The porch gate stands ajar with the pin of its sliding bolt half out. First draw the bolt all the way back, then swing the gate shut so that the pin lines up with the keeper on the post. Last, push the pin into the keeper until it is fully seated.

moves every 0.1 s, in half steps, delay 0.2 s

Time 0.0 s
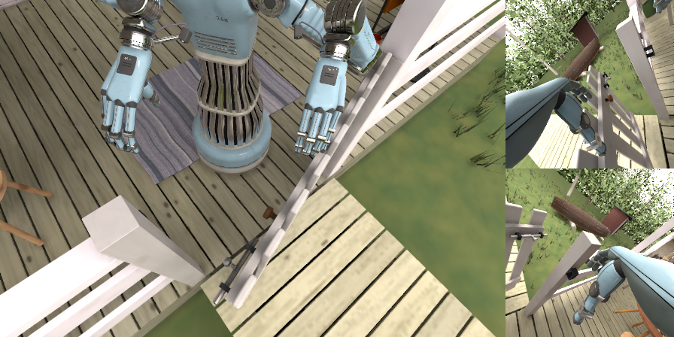C563 R446627344500600500475500403108t516523626i525655627m507655627r489656622l472656603e388574416 L542633348500600500525500597108t516477626i525345627m506345627r489344622l472344603e591640420

hold
R499494502 L499494502
R501478503e497498501 L501480503e506472510
R501462503e499488502 L501462503e512450517
R500450504497500501500e502476505 L500450504497500501500e510440516
R499446502e501472507 L499446502e510438512
R500452500e504470506 L500452500e507442508
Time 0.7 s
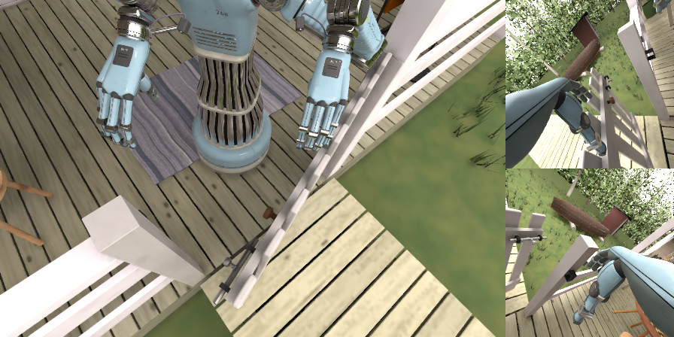C563 R447620344500600500475500403108t516523626i525655627m507655627r489656622l472656603e388572417 L542626349500600500525500597108t516477626i525345627m506345627r489344622l472344603e593634422

R500462500e504472506 L500462500e504452509
R500466500e502474505 L500466500e504456509
R500466500e502474505 L499466502e503458508
R499468502e502472505 L499466502500500500500e503456508
R500466500e502472505 L500464500e503452508
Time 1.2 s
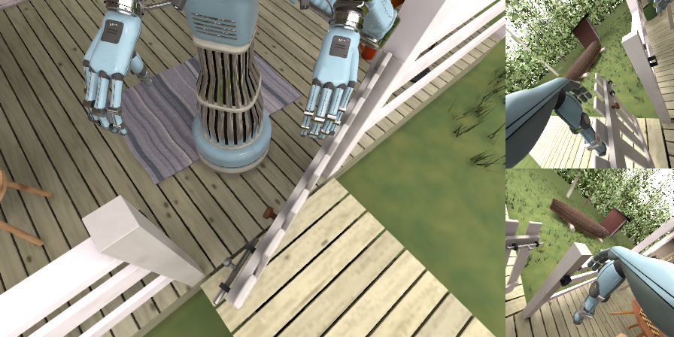C563 R447608344500600499475499403108t516523626i525655627m507655627r489656622l472656603e389564418 L542615349500600499525501597108t516477626i525345627m506345627r489344622l472344603e595618424

R498470499501500498500e503474504 L501468498e504454509
R498482499e501482503 L499482497500500500500e504464511
R498498499e504496497 L498496499
R498502499500500500500e501502498
R500502500e501504498 L500500500500500500500
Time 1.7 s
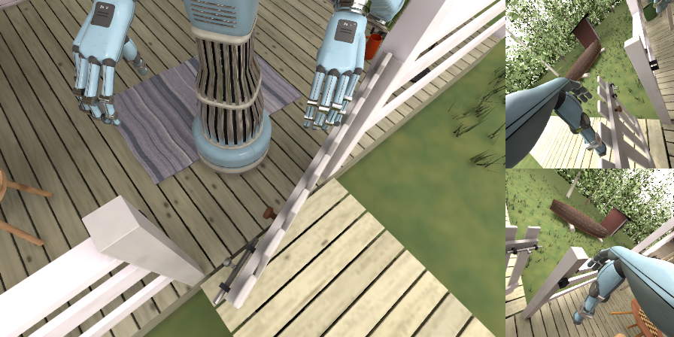C563 R446601344500600500475500403108t516523626i525655627m507655627r489656622l472656603e390558420 L542607348500600500525500597108t516477626i525345627m506345627r489344622l472344603e596606427

hold
hold
L486510488498502495500t500493501i500511500m500511500r500511500l500506503
L469524473495504488500t500491502i500512500m500512500r500512500l500509503
L452538458492506480500t500489500i500512500m500512500r500512500l500512502
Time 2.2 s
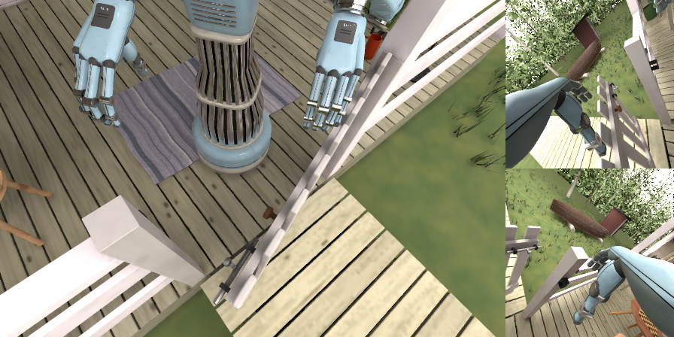C563 R447602344500600500475500403108t516523626i525655627m507655627r489656622l472656603e390558419 L542608348500600500525500597108t516477626i525345627m506345627r489345622l472345603e596606427

L439548447489506477500t500489500i500512500m500512500r500512500l500512500
L434554440487508476500t500489500i500512500m500512500r500512500l500511499e458510437
L434556440487508476500i500512500m500512500r500512500l500511499
L434556440486508475500i500512500m500512500r500512500l500511499
L432556439487510473500t500495499i500505500m500505500r500505500l500505500
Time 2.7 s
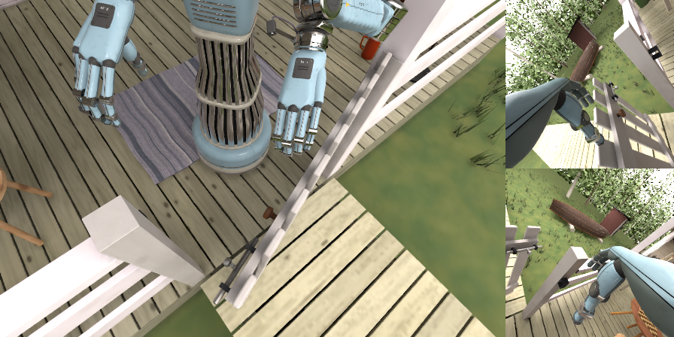C563 R446602344500600500475500403108t516523626i525655627m507655627r489656622l472656603e390558420 L528620334520598491531502595078t516462630i525367627m506367627r489367622l472365606e590604415

L434558440488510474500t500493500i500505500m500505500r500505500l500504500
L434558440487510476500t500489500i500503500m500503500r500503500
L435558441486510475500t500489500m500503500
L436558439487508473500t500500499i500502500
L437560438487508473500t500497500i500505500m500503500
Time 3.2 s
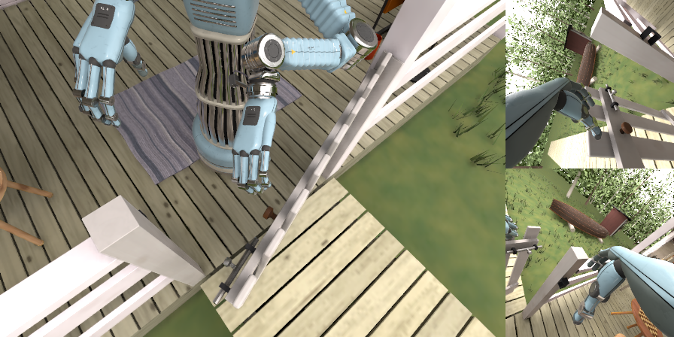C563 R446602344500600500475500403108t516523626i525655627m507655627r489656622l472656603e390558419 L511636317542588479539503592056t516450628i525378627m506377627r489377622l472374606e572614400

L439562438486510475500t500498500i500501500m500501500
L443562438487510476500t500492500i500504500m500502500
L446564438488510474500t500499500i500499500m500499500
L450566435487510473500t500499500i500497500
L455566433486510475500
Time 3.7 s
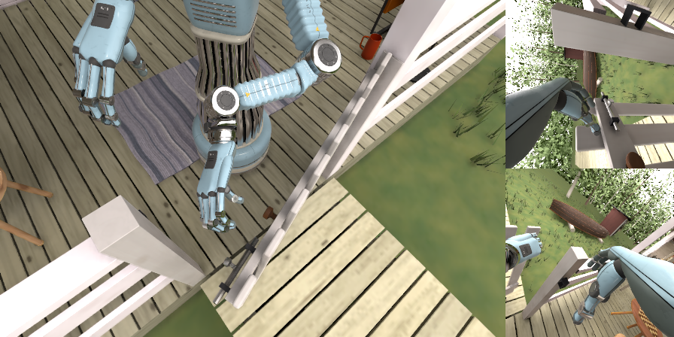C563 R446602344500600500475500403108t516523626i525655627m507655627r489656622l472656603e390558420 L496652299560572466546503589046t516443628i525382627m506380627r489377622l472374606e551621391

L469564437488508479500i500498500
L485560445490508479500
L500546460492508485500
L511530474494506490500
L511516487496504494500
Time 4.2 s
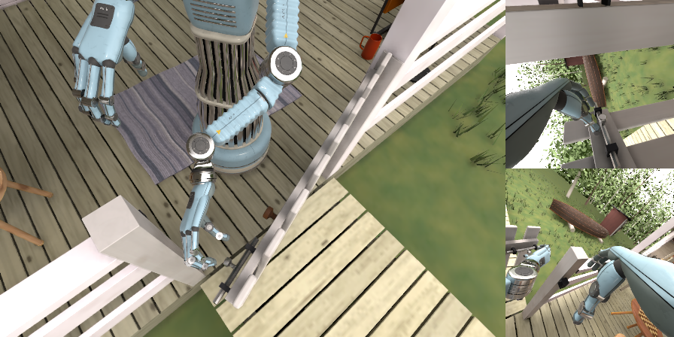C563 R446602344500600500475500403108t516523626i525655627m507655627r489656622l472656603e390558420 L488668281572554456553500585049t516444628i525378627m506379627r489377622l472374606e526624388

hold
L500500500
hold
L503500499t500496499i500505500m500505500r500505500l500505500
L507504495
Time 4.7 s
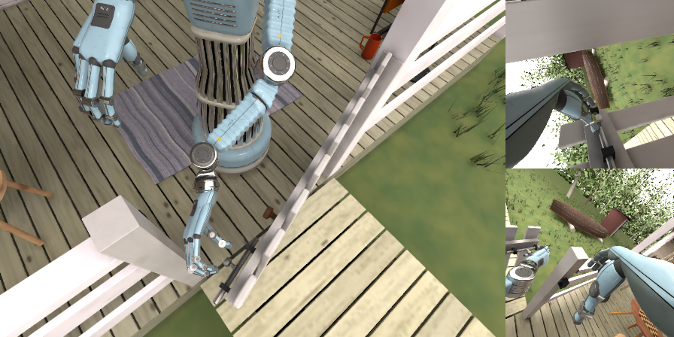C563 R446602344500600500475500403108t516523626i525655627m507655627r489656622l472656603e390558419 L490671279573550453554500584049t516444628i525378627m506379627r489377622l472374606e522624388

L513510491t500496499i500505500m500505500r500505500l500505500
L517512488t500495499i500505500m500505500r500505500l500505500
L517510488t500495499i500505500m500505500r500505500l500505500
L513508493t500495499i500505500m500505500r500505500l500505500
L509506496t500495502i500505500m500505500r500505500l500505500
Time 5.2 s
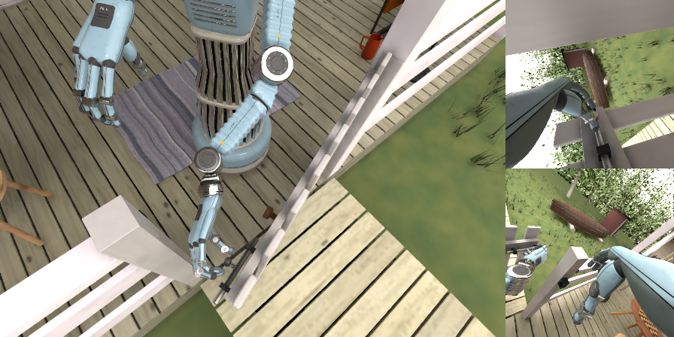C563 R446602344500600500475500403108t516523626i525655627m507655627r489656622l472656603e390558420 L493674276573550453554500584034t516436627i525386627m506386627r489385622l472382606e521624388

Lt500495500i500505500m500505500r500505500l500505500
Lt500495499i500505500m500505500r500505500l500505500
Lt500496499i500505500m500505500r500505500l500505500
Lt500501501i500505500m500505500r500505500l500505500
Li500505500m500505500r500505500l500505500
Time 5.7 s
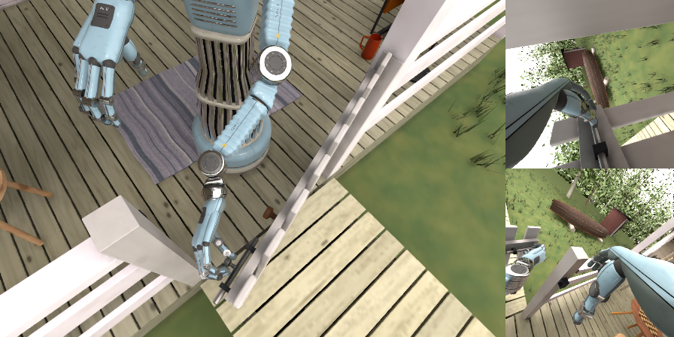C563 R446602344500600500475500403108t516523626i525655627m507655627r489656622l472656603e390558420 L495675275573550453554500584019t516429627i525393627m506394627r489393622l472390606e520624388

Li500499500m500505500r500505500l500505500
Li500499500m500505500r500505500l500505500
L501498503t500493498i500503499m500500499r500505500l500504500
L505500507t500486496i499507499m500501499
L509500513
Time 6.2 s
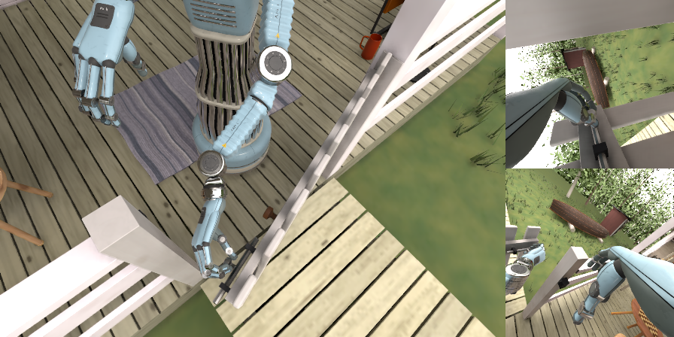C563 R446602344500600500475500403108t516523626i525655627m507655627r489656622l472656603e390558420 L494675275573550453555500584016t516430628i525395628m506400628r489401623l472398606e520624388

L514498521i499507498m500504498
L520498528t501490496i499511497m500507498
L528498529t501491497i498514497m500509498e550506507
L530498529t501490496i497515496m500510497
L529498523t501488495i497515496
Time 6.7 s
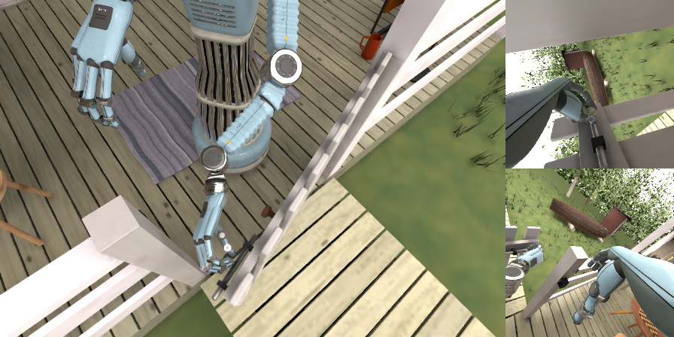C563 R446602344501600500475500403108t516523626i525655627m507655627r489656622l472656603e389558420 L495675279572550452556500583011t516422626i526393628m507396628r489403622l472400606e527626389

L525498517t501487495i497516496
hold
Lt501487495i498515497m499509498
L514498507
hold
L513498506
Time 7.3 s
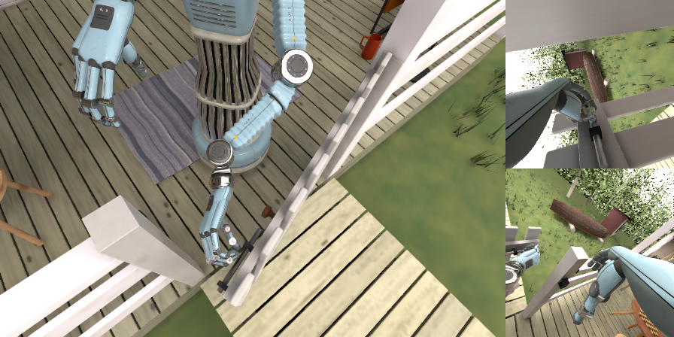C563 R446602343500600500475500403108t516523626i525655627m507655627r489656622l472656603e390558420 L498675283572550452556500583010t516420625i526393628m507394628r489403622l472400606e535627390

L503498513501498498500
L490498520501500498500
L476498530500504500500
L464498540500506500500
L451498554501508498500
L441498565501510498500
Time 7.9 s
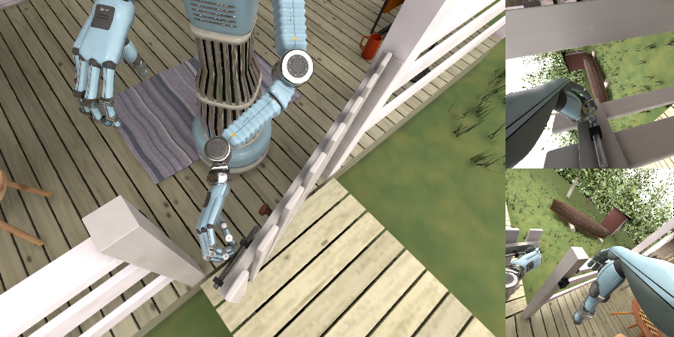C563 R447602343500600500475500403108t516523626i525655627m507655627r489656622l472656603e390558419 L495675286570550450558500582010t516420625i526393628m506394628r489403622l472400606e535628391

L440498571501512498500e508512511
L442498572500512500500e506512510
L445498571500510500500e504514511
L447498572501510498500
L449498571501510498500
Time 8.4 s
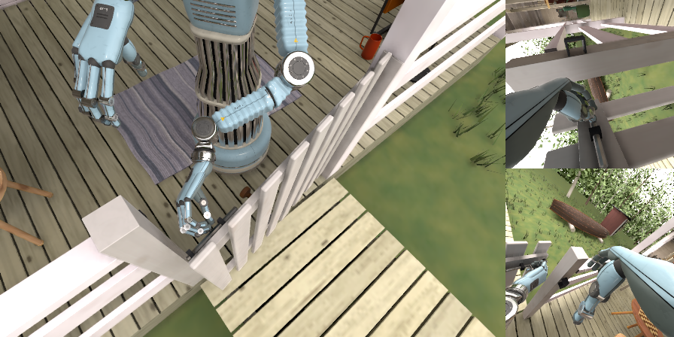C563 R446602344500600500475500403108t516523626i525655627m507655627r489656622l472656603e390558420 L479675302564550442567501574010t516420625i526393628m506394628r489403622l472400606e537632394

L455498567501510498500
L463498562500510500500
L471498555500508500500
L477498547501506498500
L481498538501504498500
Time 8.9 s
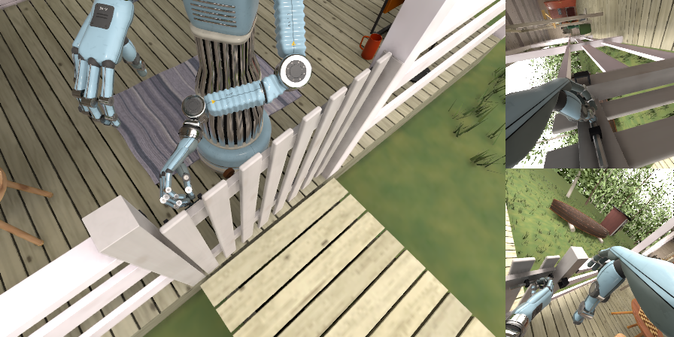C563 R446602344500600500475500403108t516523626i525655627m507655627r489656622l472656603e389558420 L464675319557550435575501566010t516420626i526393628m506395628r489403622l472400606e537637397

L488498530
L492498521500500500500
L499498511500500500500
L500498509
hold
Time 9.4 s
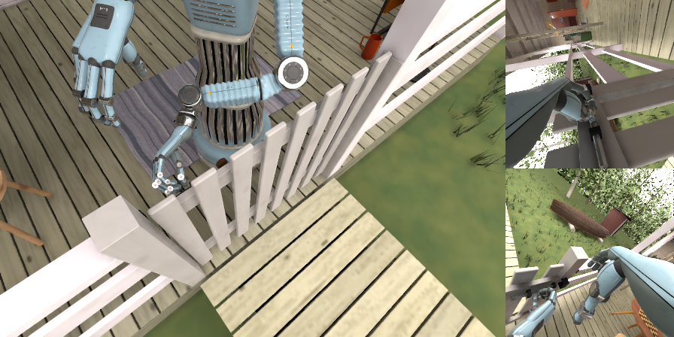C563 R446602344500600500475500403108t516523626i525655627m507655627r489656622l472656603e390558420 L459675327554550433578500563010t516420626i526393628m506395628r489403622l472400606e536639399

hold
L492498503
L482498496
L473496487e470490488
L461496479
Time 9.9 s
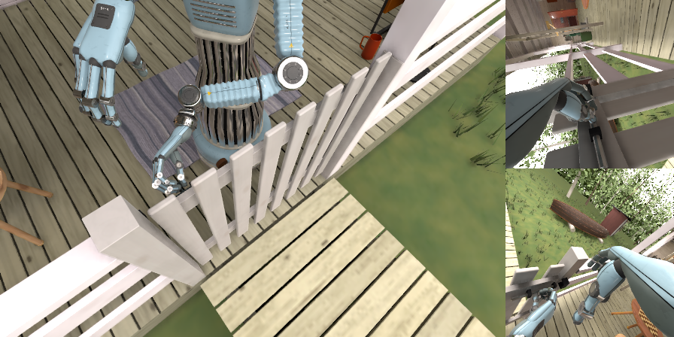C563 R447602344500600500475500403108t516523626i525655627m507655627r489656622l472656603e390558419 L458675327555550433578500563010t516422626i526395628m506396628r489403622l472400606e536639399

L453496472500502500500
L452496472
L454496475i498509497m500504498
L458496477
L464496482
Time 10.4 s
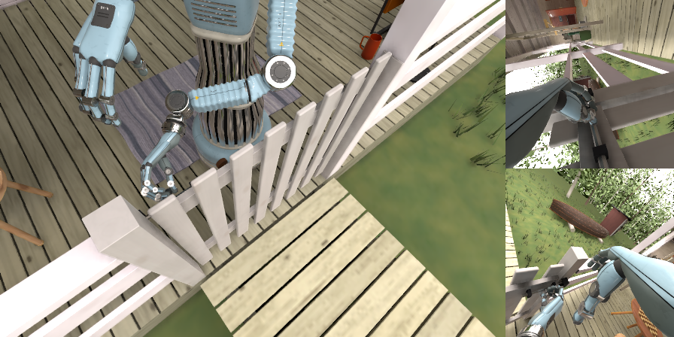C563 R446602344500600500475500403108t516523626i525655627m507655627r489656622l472656603e389558420 L451675321556550433577500564010t516425627i526397628m506399628r489403622l472400606e527637397

L472494488
L477494493i498509497m500504498
hold
hold
hold
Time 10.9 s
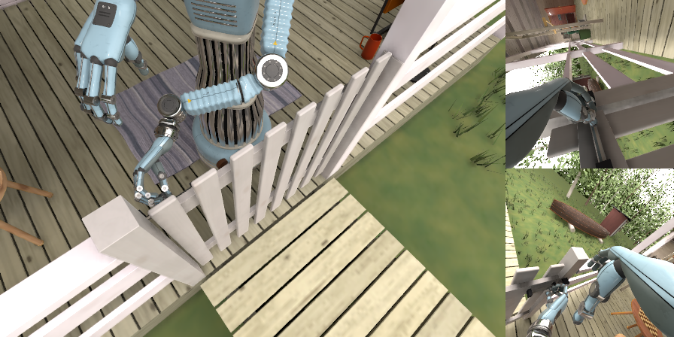C563 R447601344500600500475500403108t516523626i525655627m507655627r489656622l472656603e390558419 L448675318556550434576499565011t515427627i525399627m506401627r489403622l472400606e521636396

L480494499t501490497i500504499m500502499
L484494501t500499500i501500500m500499500
L487494503t500503500i500498500m500498500r500498500l500498500
L493496505t500503500i500495500m500495500r500495500l500495500
L499496506t500502501i499489500m500488500r500488500l500485500
L503496508t502515499i500479500m500478500r500481501l500480502
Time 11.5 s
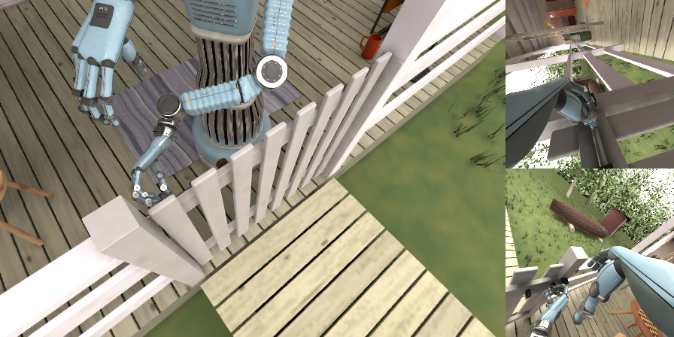C563 R446602344500600500475500403108t516523626i525655627m507655627r489656622l472656603e389558420 L446675319555550433578500563018t515433628i525398627m506399627r489402623l472399606e521636396

L503488508t502517498i500482500m500481500r500478500l501481500
L500476509t501511498l500487499
L496462512t500503500r500492499
L492454516t500497500m501499500
L490446520t500497499e501482485
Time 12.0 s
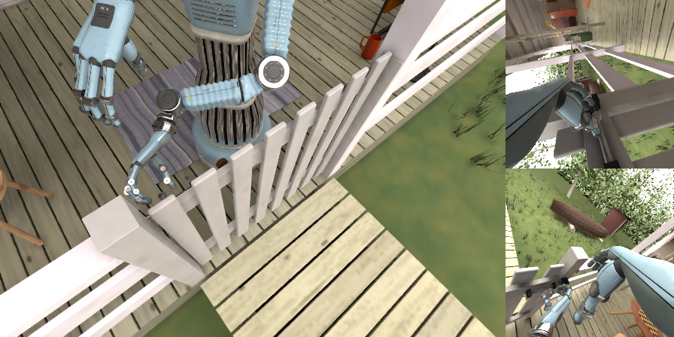C563 R447602344500600500475500403108t516523626i525655627m507655627r489656622l472656603e390558420 L446671321554550433578500563057t516450630i525376628m506376628r489376623l472373606e522636396

L490442520
L489450517t500500499
L491466513
L495482506
L499494502
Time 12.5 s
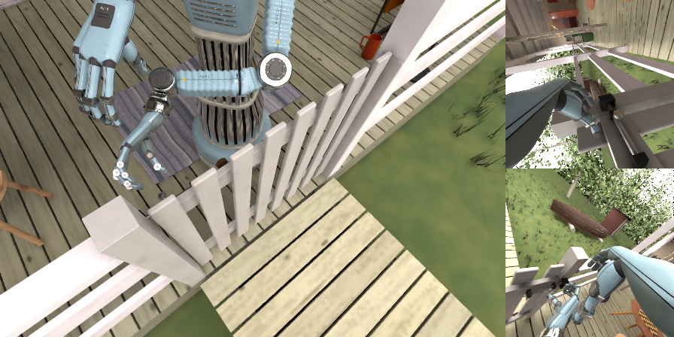C563 R447602344500600500475500403108t516523626i525655627m507655627r489656622l472656603e390558419 L444657326554550433578500563055t516447628i525376628m507376628r489375622l472372606e523632393

hold
hold
hold
hold
hold
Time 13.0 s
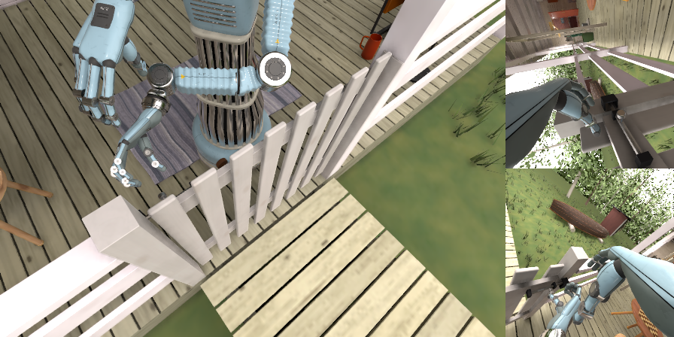C563 R446602344500600500475500403108t516523626i525655627m507655627r489656622l472656603e390558420 L443656326555550433578500563054t516446628i525376628m507376628r489375622l472372606e522631392

hold
hold
hold
hold
hold
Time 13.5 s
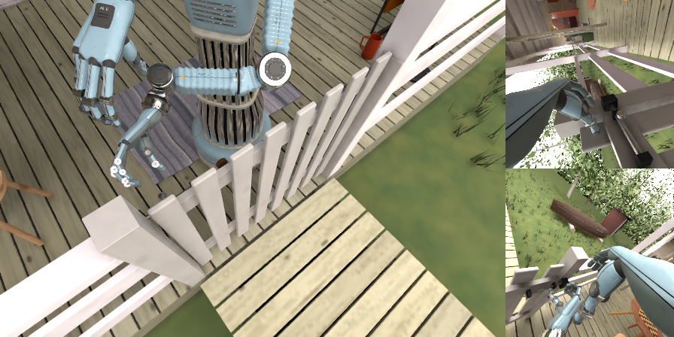C563 R446602344500600500475500403108t516523626i525655627m507655627r489656622l472656603e390558420 L443656326555550433578500563054t516446628i525376628m507376628r489375622l472372606e522631392

done
